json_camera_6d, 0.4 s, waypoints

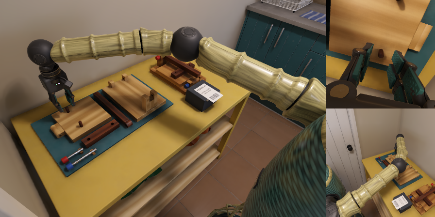R -409 -23 823, -5 70 71, -70 49 -53, 40. Base. Camera 670, 4 -70 -71
{"arm": {"position": [-0.409, -0.023, 0.823], "rotation": [0.715, 0.521, -0.466, -0.697, 0.486, -0.526], "gripper": 0.040}, "base": [0.000, 0.000, 0.000]}

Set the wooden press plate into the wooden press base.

{"arm": {"position": [-0.408, 0.001, 0.845], "rotation": [0.709, 0.525, -0.471, -0.704, 0.481, -0.522], "gripper": 0.040}, "base": [0.000, 0.000, 0.000]}
